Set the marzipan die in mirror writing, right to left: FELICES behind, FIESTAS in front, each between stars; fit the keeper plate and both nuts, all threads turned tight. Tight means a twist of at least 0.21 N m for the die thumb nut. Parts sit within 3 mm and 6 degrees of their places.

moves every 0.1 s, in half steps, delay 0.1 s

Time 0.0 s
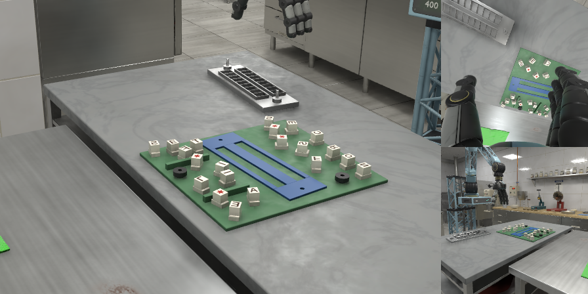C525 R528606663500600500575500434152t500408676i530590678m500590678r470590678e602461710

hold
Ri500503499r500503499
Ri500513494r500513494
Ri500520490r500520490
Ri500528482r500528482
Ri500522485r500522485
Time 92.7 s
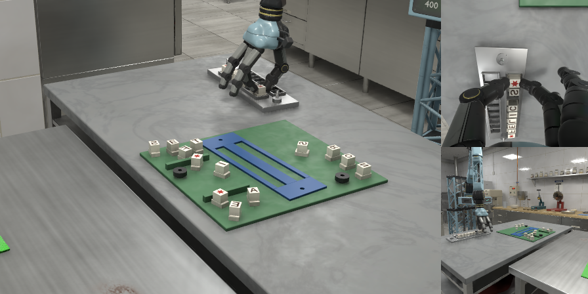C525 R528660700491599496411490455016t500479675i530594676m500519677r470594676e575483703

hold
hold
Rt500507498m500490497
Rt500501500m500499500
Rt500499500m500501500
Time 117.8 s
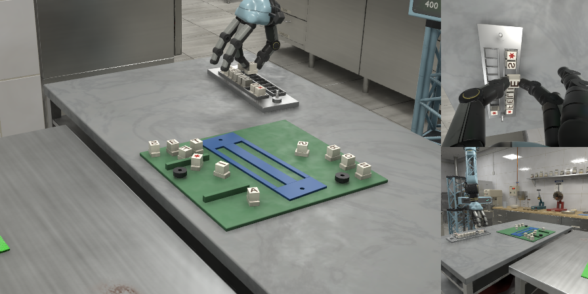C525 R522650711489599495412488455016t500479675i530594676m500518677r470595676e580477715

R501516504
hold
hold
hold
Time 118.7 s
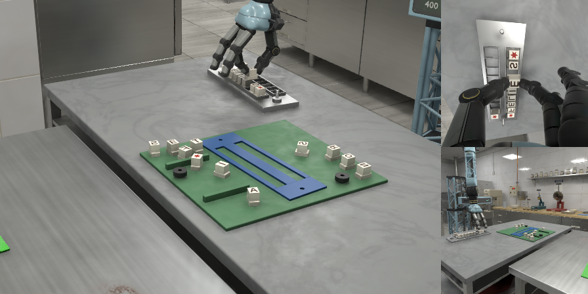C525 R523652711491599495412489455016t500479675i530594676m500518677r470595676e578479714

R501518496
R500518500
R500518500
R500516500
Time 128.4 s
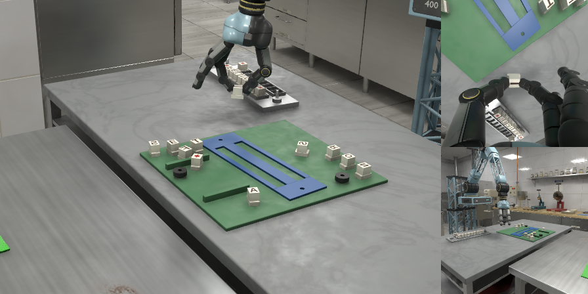C525 R513645663487599500401487503017t500479675i530594676m500518678r470595676e584479685

R514498617500474500500e499482568
R513498619500474500500e501484562
R514498623500474498500e498486564
R514500625500474498500e497490567
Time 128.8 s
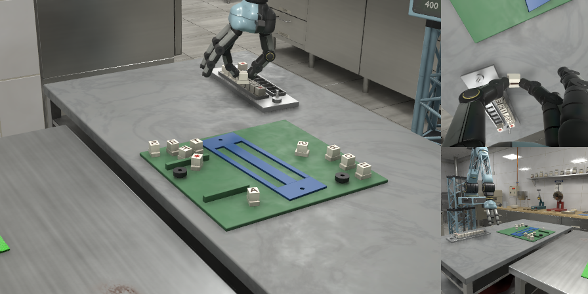C525 R517644689488599498402487483017t500479675i530594676m500518678r470595676e583475700

R514500625502474499500e499492568
R515498630502476500500e500494566
R516500632500476500500e500496564
R514504623500480500500e497500569
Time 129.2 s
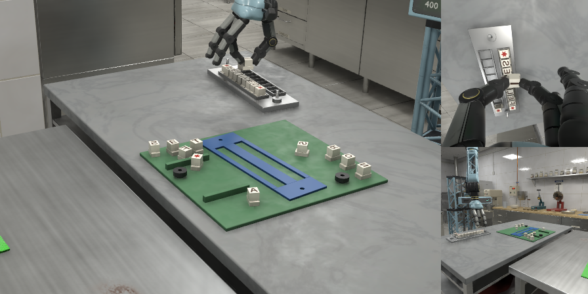C525 R521644717488599496407488465017t500479675i530594676m500518678r470595676e584474715

R514508609500484498500e495504575
R509522579500490498500e488514563
R505536545e479524542
R501534519502500500500e480520522
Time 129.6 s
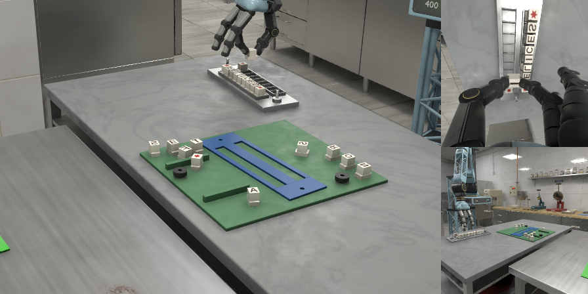C525 R523648737490599494411488456017t500479675i530594676m500518678r470595676e581477729

R501520504e486512507
R502508500e494504500
Re498502500
hold
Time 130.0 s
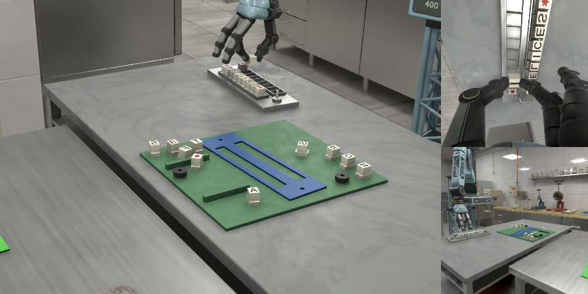C525 R523652738489599495411488456017t500479675i530594676m500518678r470595676e579479730

hold
hold
R498512500500498500500
R499524498502498500500
R499526498502498499500
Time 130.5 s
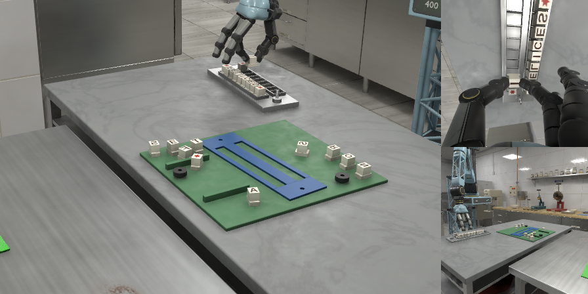C525 R523653738489599495411488455017t500479675i530594676m500518678r470595676e577480730

R499520498
R500516500
R501514502
R502512500
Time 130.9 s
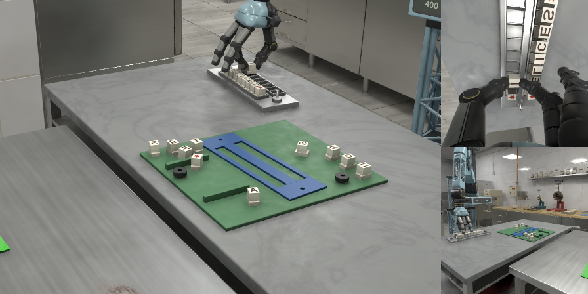C525 R523658738490599496412489454017t500479675i530594676m500518678r470595676e574483730

R500508498500500502500
R500506500
R500506500
Rt500511496m500484494
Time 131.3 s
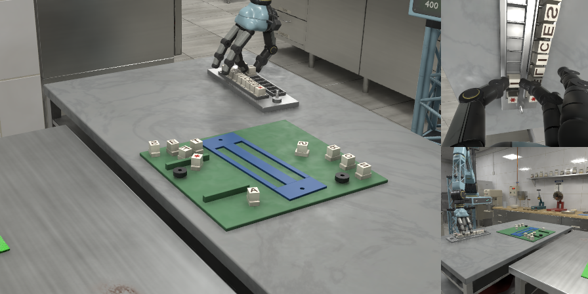C525 R523660738489599496412489455017t500479675i530594676m500518678r470595676e574484732

hold
hold
R500502500t500506498m500492497
R500504500t500499500m500499500
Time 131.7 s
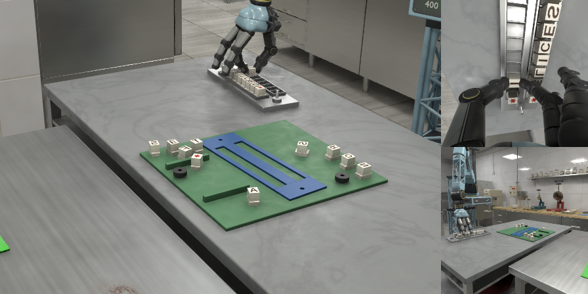C525 R523660738489599496412489455017t500479675i530594676m500518678r470595676e573485732

Rm500501500
Rt500499500
Rt500499500m500501500
R500498500t500499500
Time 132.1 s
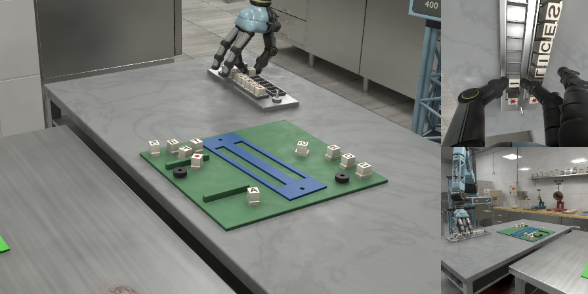C525 R523661738489599496412489454021t500477676i530594676m500520678r470595676e573485732

R500492500t500495500m500504500
R502486500
R502478500t500497500i500504498m500504500r500504498
R501468494i500516492r500516492e519478476
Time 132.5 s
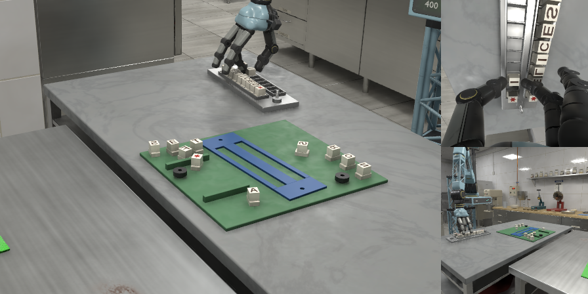C525 R523658738489599496412489454028t500473676i530595676m500524678r470595676e575483731

R506446467500506500500i500517491r500517491e534460449
R515432432500510500500i500516490m500501500r500516490
R523450401500514500500i500514490r500514490e543460420
R527482385500518498500i500513490r500513490e526480428
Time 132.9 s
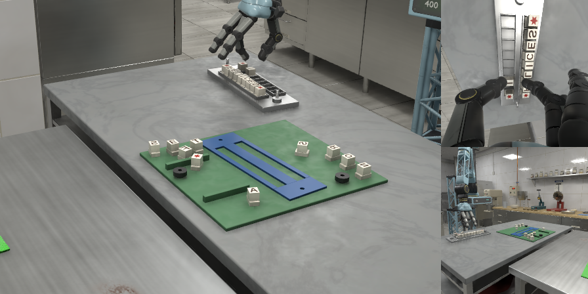C525 R526646725488599496409488461030t500472676i530614665m500525678r470615665e584474718

R528500375500522498500i500510492e515490432
R527500371500522500500r500504496e514492427
R531500370498524500500r500502498e517496424
R530500374498524500500r500502498e520498422
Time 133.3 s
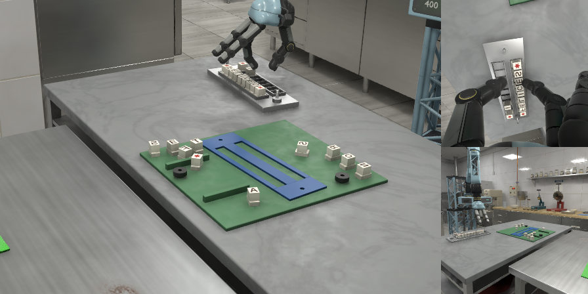C525 R532646698488599498403488477030t500472676i530624658m500525678r470621660e587472702

R527500377498524500500r500505496e522500421
R530500375500524500500e524502422
R530500375500526500500r500502498e525504426
R528498373498526500500e525506426
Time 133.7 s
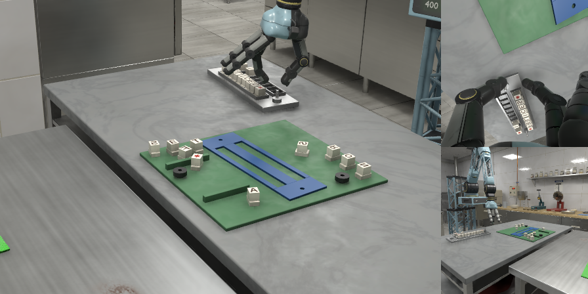C525 R537646671488599500401488495030t500472676i530624657m500525678r470625657e592473685

R528498373498524500500e524508430
R531500372500524502500e522512438
R530500374500522502500e525514434
R530500374500522500500e531518425
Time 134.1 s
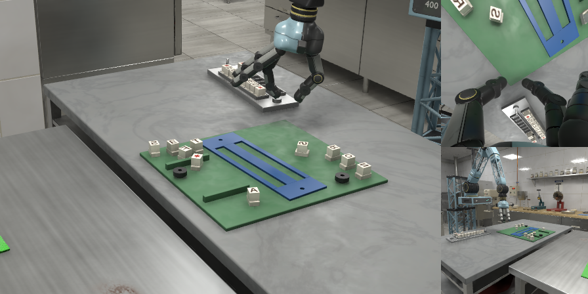C525 R543646644488599502402487513030t500472676i530624657m500525678r470625657e597475670

R527502379500518500500e532520423
R524508390498514500500
R519518416498510500500
R513532448
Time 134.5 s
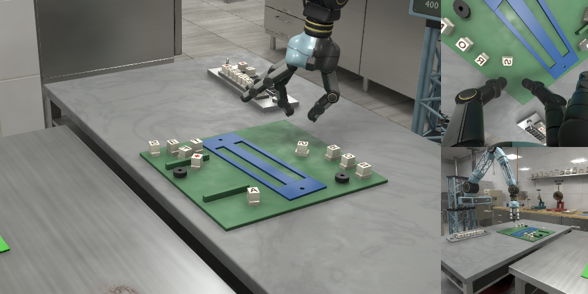C525 R548648621488599503404488524030t500472676i530624657m500525678r470625657e603480655

R506536475
R500524492
R500512500
hold
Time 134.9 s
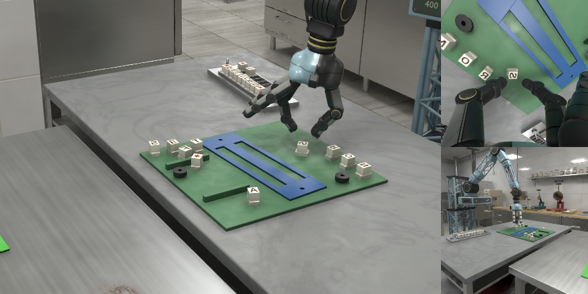C525 R549654617488599503404488524030t500472676i530624657m500525678r470625657e602484651

R500500500
hold
hold
R500512500
R498524500
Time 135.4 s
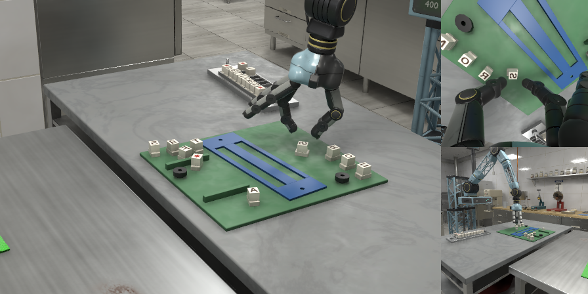C525 R549654617488599503404488524030t500472676i530624657m500525678r470625657e601485650

R498536500
R498538500
R500528500
R502516500
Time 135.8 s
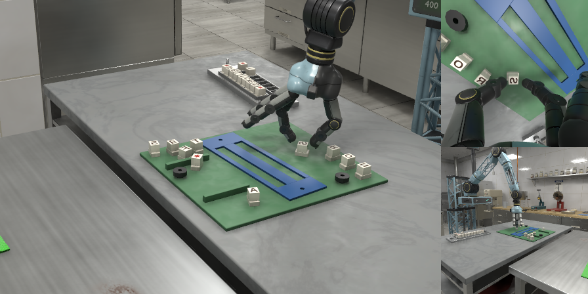C525 R548661617488599503404488524030t500472676i530624657m500525678r470625657e598490647

R502506500
hold
hold
Rt500502500m500498500
Rt500505500m500495500
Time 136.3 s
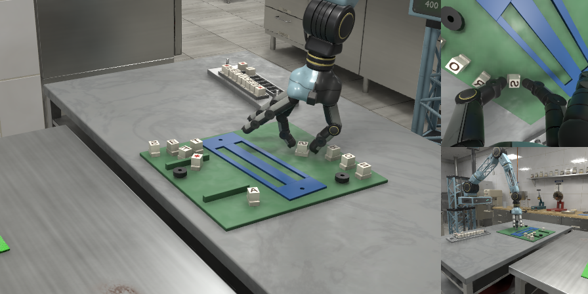C525 R548662617488599503404488524029t500473676i530624657m500525678r470625657e598490646

Rm500495500
Rt500505500m500495500
Rt500501500m500498500
Rt500507498i500498502m500488496r500497502
Rt500515494i500495505m500476490r500493506
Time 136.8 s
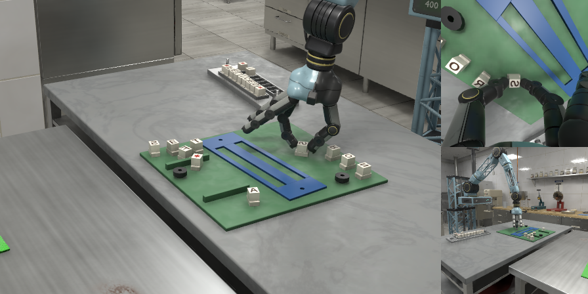C525 R548662617488599503404488524020t500477676i530624657m500521678r470624657e598490646

Rt500521491i500493506m500469485r500493506
Rt500519492i500492507m500474487r500492506
Rt500518493i500492506m500475489r500492506
Rt500516494i500492506m500476490r500492506
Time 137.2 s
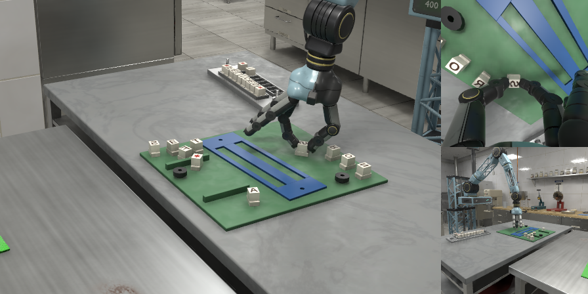C525 R548662617488599503404488524016t500479675i530617663m500518677r470616664e598490646

Ri500493505m500477490r500492505
R500496500r500492505
R500482500r500492505
R500462502i500501499m500478490r500492505
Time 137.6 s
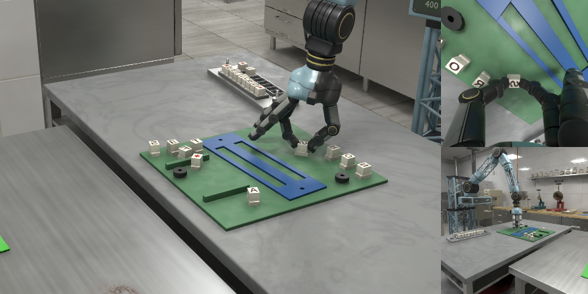C525 R548662617488599503404488524016t500479675i530607671m500518677r470606670e599489647

R496428516500496500500m500478491r500492504
R493408537500492500500
R485430575500486500500
R479470608502482500500t500515495r500497501
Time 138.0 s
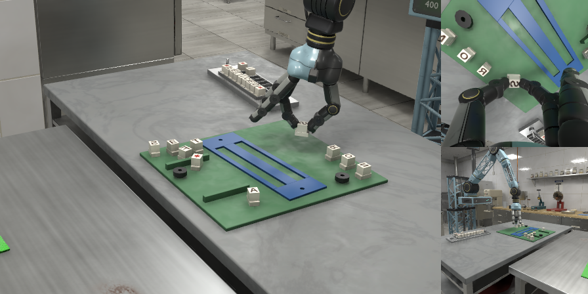C525 R547646623487599502403487520016t500479675i530603673m500518677r470597675e603477659

R474494619500480500500t500514495m500479491r500497501
R476498620500478498500
R478498620500476498500m500480492e470484579
R477500622500474500500e478486569
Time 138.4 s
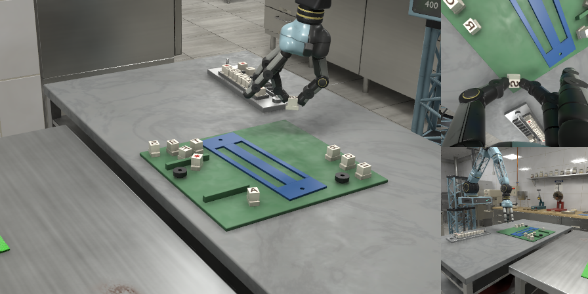C525 R543645648487599500401487504016t500479675i530603673m500518677r470595676e596473677

R475498622502476500500t500513495m500481492e481488567
R476498620502476500500e480490569
R476500618500474500500e479494573
R476500618500474498500e481496576
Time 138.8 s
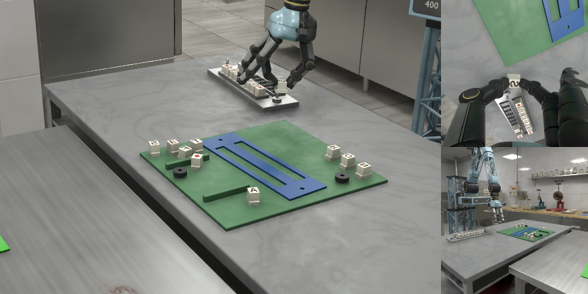C525 R538645674487599498402487485016t500479675i530603673m500518678r470594676e592471692

R476498618502476500500e483496576
R476498618502478500500e485498575
R476498618502478500500e486500573
R475500622500478500500e487504569
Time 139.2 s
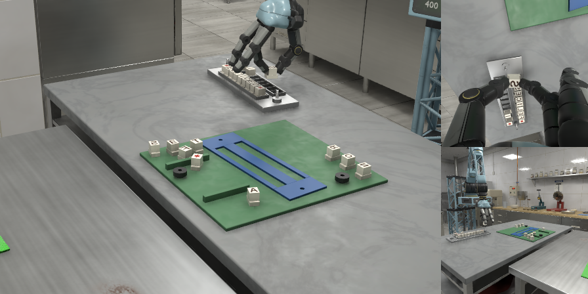C525 R533644700488599496406488468016t500479675i530603673m500518678r470594676e589470709

R477502616500482500500e487508569
R479508606500486500500e484512572
R486520579502490500500
R493534546
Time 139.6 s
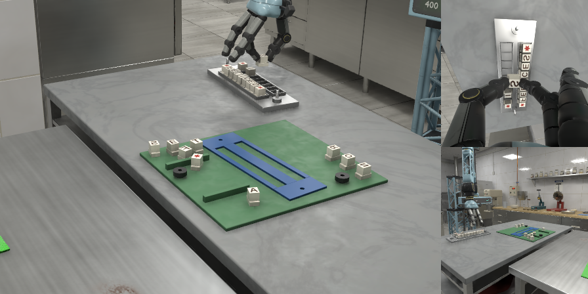C525 R529645723489599494411487456016t500479675i530603673m500518678r470594676e585473724

R496534517
R499522506
R500510502
hold
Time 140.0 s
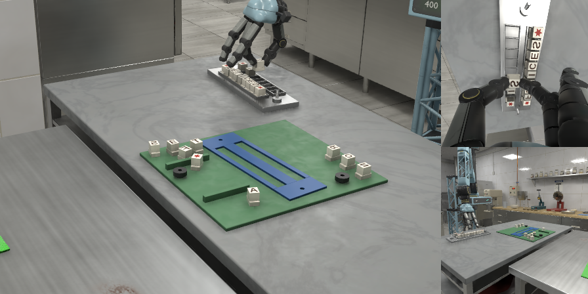C525 R528651727489599495411488455016t500479675i530603673m500518678r470594676e581476726

hold
hold
hold
R502504499499498496500
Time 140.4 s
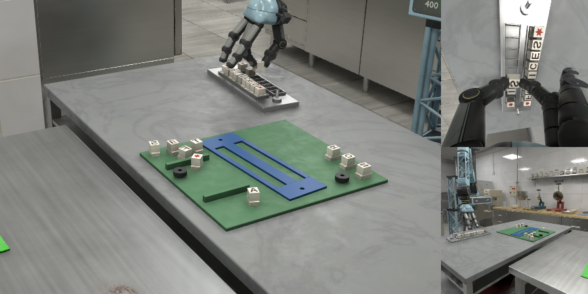C525 R528652727489599495411488455016t500479675i530603673m500518678r470594676e581476726

R502510499500498494500
R500516498
R500518498500500498500
R502518500
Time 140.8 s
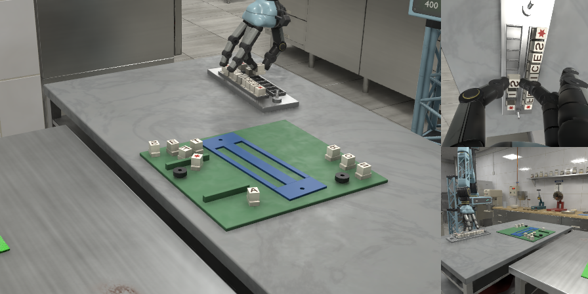C525 R529655727492600495412490454016t500479675i530603673m500518678r470594676e578479726

R502518500
R500516500
R500514500
R500512500
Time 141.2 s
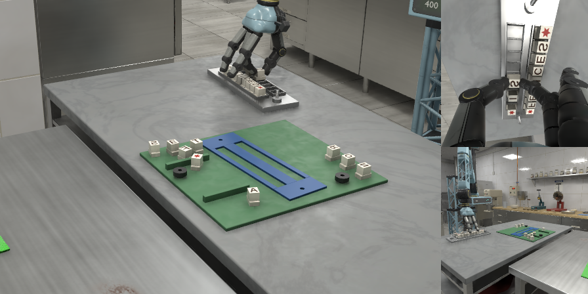C525 R529658727492600495412491454016t500479675i530603673m500518678r470594676e576482727

R500510500
R500508500
R500506500
hold
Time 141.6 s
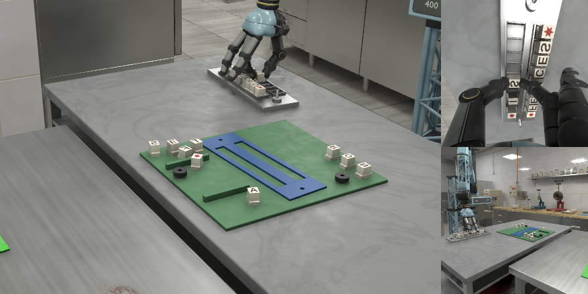C525 R529660727492600495412491454016t500479675i530603673m500518678r470594676e574483727

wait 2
Rt500507498i500503498m500490497
Rt500499500i500501500m500499500
Rm500501500
hold
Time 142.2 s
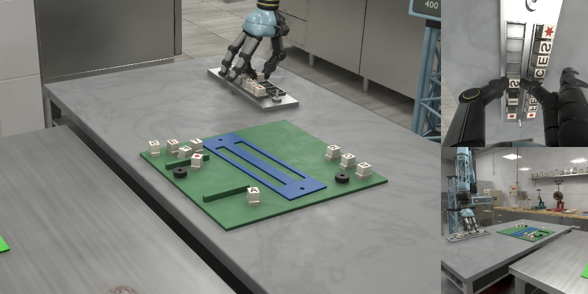C525 R529660727492600495412491454019t500477676i530603674m500519678r470594676e574483727

Rt500500499m500500499
Rt500499500m500501500r500502499
Rt500495500i500501500m500505500r500504498
Rt500495500m500506500
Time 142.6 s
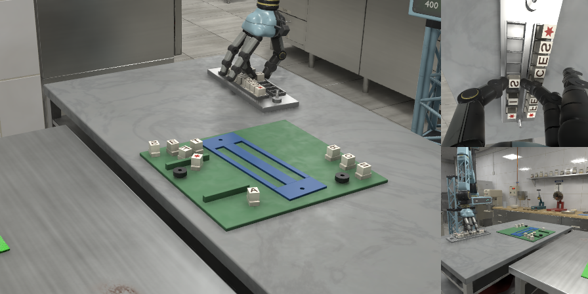C525 R529660727492600495412491454022t500476676i530604673m500521678r470596675e574483727

Rt500496500i500504497m500504500r500506497
Rt500499500i500512492r500516491
Ri500512492r500520488
Ri500518487r500519488
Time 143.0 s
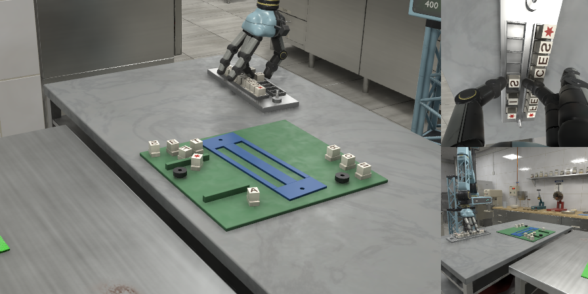C525 R529660727492600495412491454030t500472676i530610669m500525678r470610668e574483727

Ri500511491r500512491
Ri500506495r500507494
R500498500i500505496r500503497
R500492500i500509492r500503497
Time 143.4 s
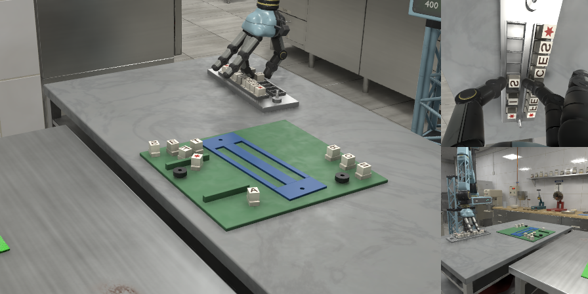C525 R528660727492600495412491454030t500473676i530617664m500525678r470619662e574483727

R500484500i500508493r500503497
R502476500i500505496
R496460484500504500500i500503497r500503497
R486434457500514500500r500507494
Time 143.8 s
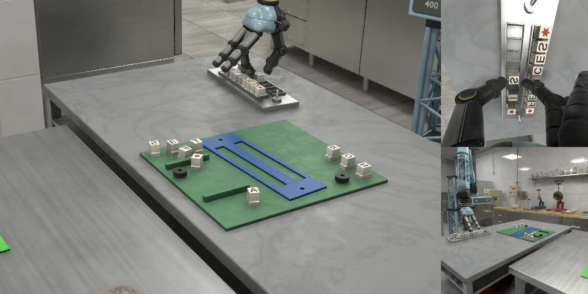C525 R528655726492600495411490455030t500473676i530624658m500525678r470618663e578479725

R479436429500524500500i500501499
R472464408500530500500e519486426
R466490398500534500500r500503497e500506436
R462500397500536500500e493512436
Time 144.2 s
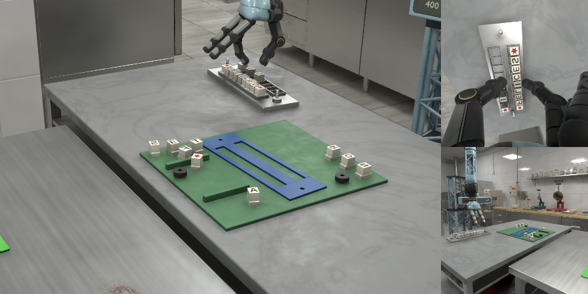C525 R522646708491599497404490475030t500473676i530625657m500525678r470624657e583475710

R467498397500538500500e493514436
R470496399500540500500e495514437
R467496403500540502500e495516439
R467498403500540502500e499518430
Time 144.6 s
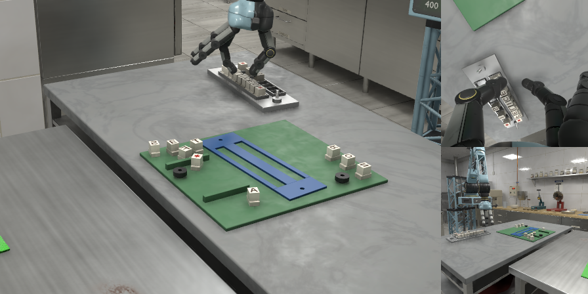C525 R514645687490600500401490505030t500473676i530625657m500525678r470625657e581478696

R469498403500542502500
R469498403500542500500
R466498398500544502500
R464498392501546502500
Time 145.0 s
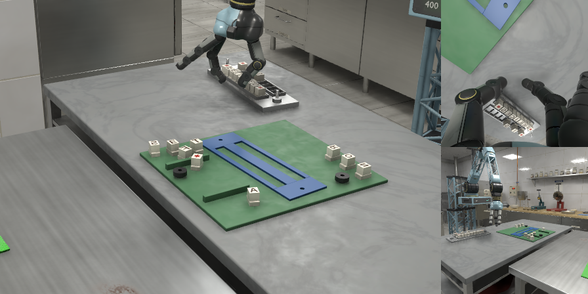C525 R507645666490599503407490536030t500473676i530625657m500525678r470625657e582484677

R462498383502546500500
R461498379502546500500
R458498382501544502500
R460496382500540502500
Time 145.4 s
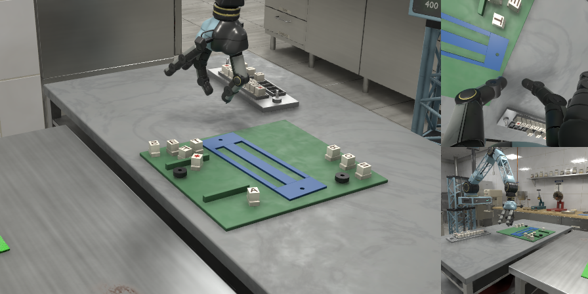C525 R498644641492599507425489566030t500473676i530625657m500525678r470625657e585495655

R462500389500534502500
R465508400500526502500
R475522428500516502500
R486534459
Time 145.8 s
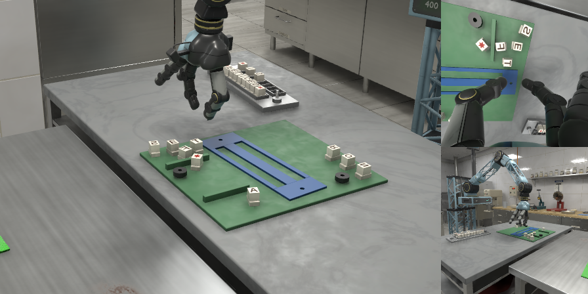C525 R491646620493599509441488580030t500473676i530625657m500525678r470625657e584509642

R494532484
R499522496
R500508500
hold
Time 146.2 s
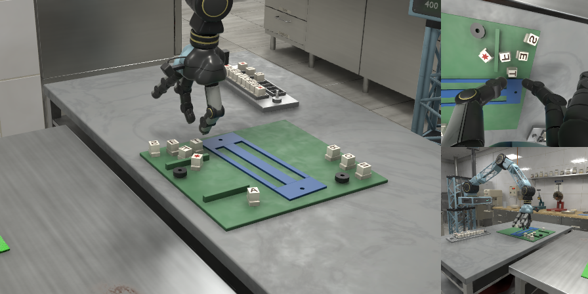C525 R490651617493599509441488580030t500473676i530625657m500525678r470625657e583513640

R500500500500500500500
hold
hold
R498506501m500498500
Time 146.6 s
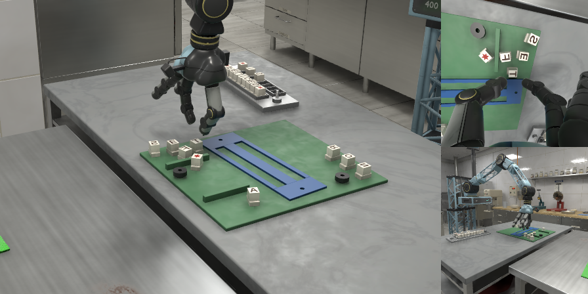C525 R490651617493599509441488580030t500473676i530625657m500525678r470625657e583513640

R496516501t500505499i500497503m500492498r500497503
R496526499t500501500i500499500m500498500r500501500
R499532498502500500500t500504499i500499501m500494498r500499501
R500534500t500500501i500501499m500503501r500501499
